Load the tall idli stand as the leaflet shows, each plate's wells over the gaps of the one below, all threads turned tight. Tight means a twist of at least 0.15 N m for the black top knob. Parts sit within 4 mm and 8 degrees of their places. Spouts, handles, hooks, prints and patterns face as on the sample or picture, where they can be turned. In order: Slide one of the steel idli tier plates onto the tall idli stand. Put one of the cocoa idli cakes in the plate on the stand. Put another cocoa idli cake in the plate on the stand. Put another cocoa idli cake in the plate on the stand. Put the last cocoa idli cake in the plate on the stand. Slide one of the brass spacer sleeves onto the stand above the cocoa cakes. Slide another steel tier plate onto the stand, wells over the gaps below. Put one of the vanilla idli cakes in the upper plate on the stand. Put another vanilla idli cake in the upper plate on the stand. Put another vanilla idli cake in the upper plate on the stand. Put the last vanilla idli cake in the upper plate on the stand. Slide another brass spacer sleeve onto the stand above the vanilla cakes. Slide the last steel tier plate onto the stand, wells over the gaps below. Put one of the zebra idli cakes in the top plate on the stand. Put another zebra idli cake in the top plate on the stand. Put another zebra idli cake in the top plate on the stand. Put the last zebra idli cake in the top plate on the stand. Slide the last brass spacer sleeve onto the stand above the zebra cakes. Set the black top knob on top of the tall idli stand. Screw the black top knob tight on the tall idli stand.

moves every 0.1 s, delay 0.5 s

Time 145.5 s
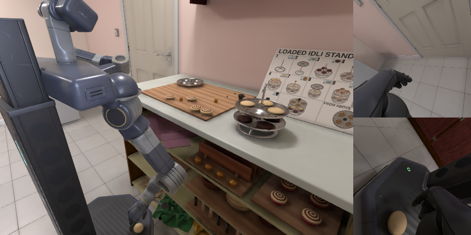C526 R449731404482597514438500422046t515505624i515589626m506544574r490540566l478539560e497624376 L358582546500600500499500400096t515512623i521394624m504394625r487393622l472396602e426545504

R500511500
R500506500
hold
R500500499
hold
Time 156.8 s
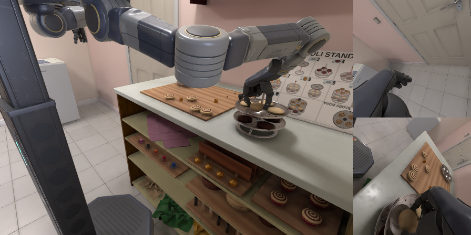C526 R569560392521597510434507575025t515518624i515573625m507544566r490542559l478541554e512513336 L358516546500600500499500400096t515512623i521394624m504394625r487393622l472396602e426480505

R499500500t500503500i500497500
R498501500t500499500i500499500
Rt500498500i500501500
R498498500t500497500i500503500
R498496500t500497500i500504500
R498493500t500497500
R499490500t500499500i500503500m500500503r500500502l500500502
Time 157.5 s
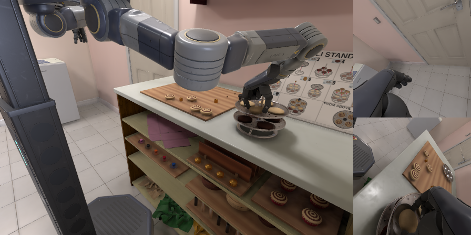C526 R569561392521597509434507575026t515518624i515574625m507544566r490542559l478541554e512514336 L358516546500600500499500400096t515512623i521394624m504394625r487393622l472396602e426480505

R499485500m500500505r500500503
R496478504i500502500m500500506r500501503
R491470510499500502500m500500505r500500502l500500502
R484474520498501504500r500500502e508485504
R476488533496502507500r500500502l500500502
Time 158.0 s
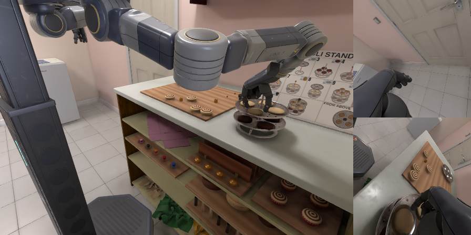C526 R569560392521597509434507575032t515514624i515578625m507544566r490542559l478541554e512513336 L358516546500600500499500400096t515512623i521394624m504394625r487393622l472396602e426480505

R472501540494503509500r500500502
R471507543494503509500e512503517
R470508542495503508500r500499501l501499501e512501517
R470508541496502508500e513502520
R470508541495502509500
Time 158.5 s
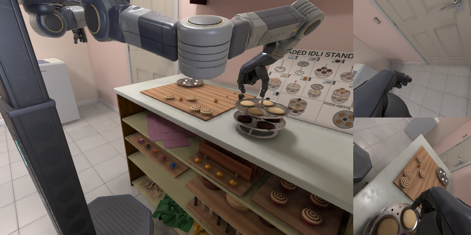C526 R564549399517598507434506575033t515514624i515580625m507544574r490542563l478541557e513508336 L358516546500600500499500400096t515512623i521394624m504394625r487393622l472396602e426480504

R470508541495503509500r500499501
R470508541495503508500l500499501e513505528
R471508542495503508500e513503531
R471508541495502508500e512504534
R471509541496502508500e510506535
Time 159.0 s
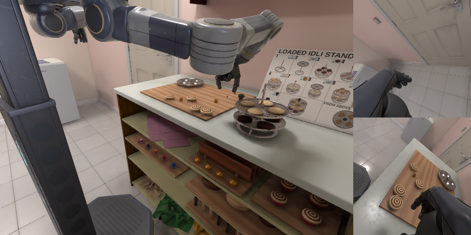C526 R549553422500600496437503578033t515514624i515580625m507544574r490541565l478540559e520508345 L358516546500600500499500400096t515512623i521394624m504394625r487393622l472396602e426480504

R471509541496503508500l501500500e508506536
R471509541495503508500e506506538
R470509541495503509500e504507541
R471511540495503509500e501509542
R475516536495503508500e498510539
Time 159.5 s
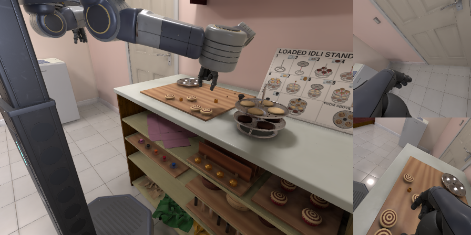C526 R532557445484598486441502581033t515514624i515580625m507544574r490540566l478539560e527511361 L358516546500600500499500400096t515512623i521394624m504394625r487393622l472396602e426480505

R480524528495503508500
R487525517496502507500
R494521507498501505500
R498513501499501503500
R500505499
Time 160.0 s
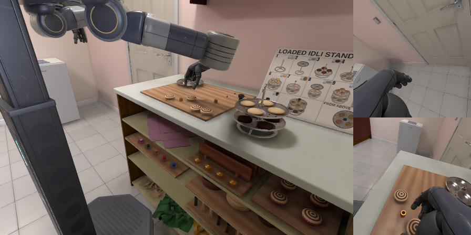C526 R517563468467592478445500584033t515514624i515580625m507544574r490540566l479539560e531515383 L358516546500600500499500400096t515512623i521394624m504394625r487393622l472396602e426480505

hold
R499499499
hold
R498501499t500508500i500492500
R497504498t500503500i500497500
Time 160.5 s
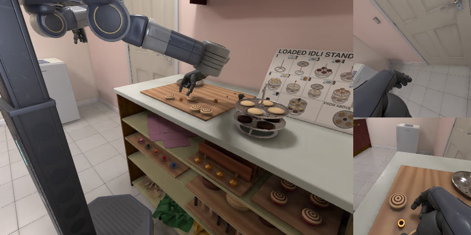C526 R512574475457586473448500585033t515514624i515580625m507544574r490540566l479539560e528521394 L358516546500600500499500400096t515512623i521394624m504394625r487393622l472396602e426480505

R496507496t501506500i501494500m500500498r500500497l500500498
R495507496t500504500i500495500m500500501r500500499l500501500
R495507496m500500501l500500501
R495508496t500504500i500497500r500500501l500500501
R495508497i500497500e499501498
R495507497t500505499i500494499m500500497r500501498l500500498
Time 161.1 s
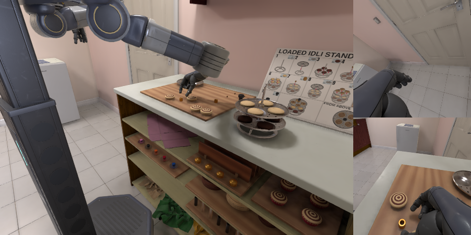C526 R511575474457586474448500585026t515518624i515575625m507544574r490540566l479539560e528522394 L358516546500600500499500400096t515512623i521394624m504394625r487393622l472396602e426480505

R497504498t500501500i500498500m499500500r500500501l501500500
R498502498i500501500m500500501r500500501
Rm500500502l500500501
hold
hold
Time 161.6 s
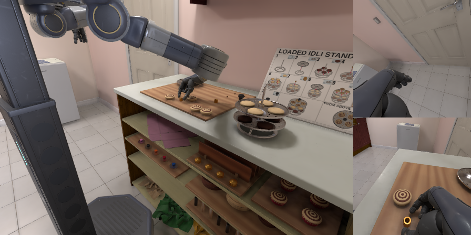C526 R509580473457586474448500585017t515524624i515569625m507544574r490540566l478539559e527524392 L358516546500600500499500400096t515512623i521394624m504394625r487393622l472396602e426480505

hold
hold
R499499499
hold
R499499499
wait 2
Rt500505500i500496500
R499500499
Rt500505500i500496500
Rt500504500i500496500
Rt500504500i500496500
Rt500504500i500496500
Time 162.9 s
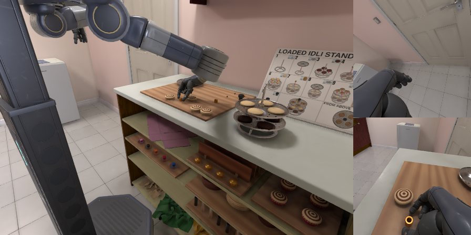C526 R508581472457586474448500585017t515524624i515569625m506544574r490540566l478539560e527525392 L358516546500600500499500400096t515512623i521394624m504394625r487393622l472396602e426480505

Rt499504500i500495500
Rt500502499i500498499
Rt500506498i501494498m500500498r500500498l501500499
R500498499t501511496i502490496m500500497r500500497l501500497
R500491499m500500497r500500497
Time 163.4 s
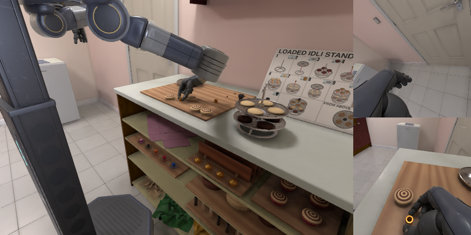C526 R508581472457586474448500585008t515531624i516564625m506544574r490540566l478539560e527525391 L358516546500600500499500400096t515512623i521394624m504394625r487393622l472396602e426480505

R500482499t501511497i502490497m500500497r500500497l501500497
R501470498i501490497m500500497r500500497
R504460495500501500500m500500497r500500497l501500498e508480494
R510457488500504500500t501510497m500500497r500500497l500500498
R518460480500507500500
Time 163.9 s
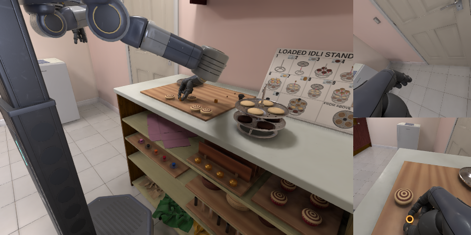C526 R508581472457586474448500585004t515533624i516561625m506544573r490540564l479539558e527525391 L358516546500600500499500400096t515512623i521394624m504394625r487393622l472396602e426480505

R526467472500511500500m500500497r500501497l500500498
R532475467500515500500e500489460
R535482464500516500500m500500497l500501498e496491458
R536485463500516501500e494493463
R536486463500515500500m500501498r499501499l500501499e492494466
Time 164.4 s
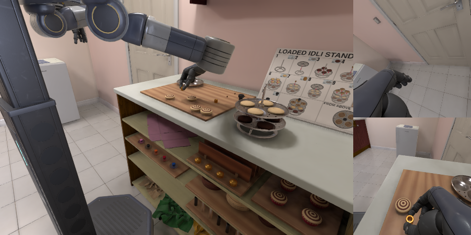C526 R511564470457587475450500587004t515534624i516561625m507544568r490540560l479539554e530517387 L358516546500600500499500400096t515512623i521394624m504394625r487393622l472396602e426480505

R536486463499515500500e492494471
R535486463499515500500e491493473
R535486464500515500500r500502499l500501499e491493476
R535486463500515500500e491491478
R535485463500515500500e492490481
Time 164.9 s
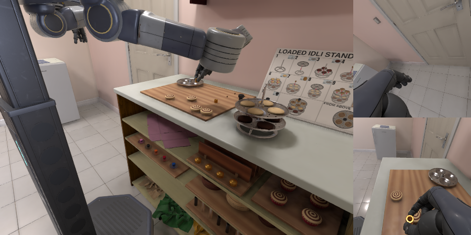C526 R528551453451587488475500597004t516534624i516561625m507544564r490541557l479540552e528512365 L358516546500600500499500400096t515512623i521394624m504394625r487393622l472396602e426480505

R535485464500515500500e493491485
R535486464500515500500e494492488
R535487464500516500500e495492490
R534487464499516500500e496491492
R532490466499514499500e498490495
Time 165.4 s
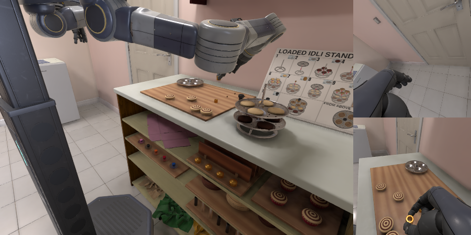C526 R548543433450586502504500600004t516534624i516561625m507545563r490543556l478541551e523508349 L358516546500600500499500400096t515512623i521394624m504394625r487393622l472396602e426480505

R529494469500512499500
R521498477500509500500
R513502485500506500500
R507505492
R502507496499501499500
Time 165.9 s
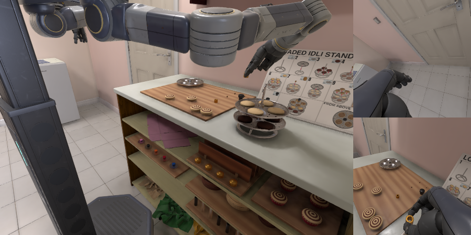C526 R568536413452586517534500594004t516534624i516561625m507545563r490543556l478542550e519504342 L358516546500600500499500400096t515512623i521394624m504394625r487393622l472396602e426480505

R499505499
R498501500500500500500
hold
hold
hold
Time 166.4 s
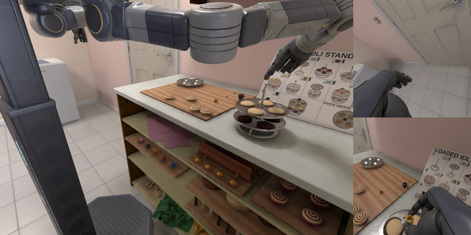C526 R579536402456586524547500588004t516534624i516561625m507545563r490543556l478542550e519503342 L358516546500600500499500400096t515512623i521394624m504394625r487393622l472396602e426480505

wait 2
R498498500
hold
R498499500
hold
R498499500
R498500500
R498501499
R498503498
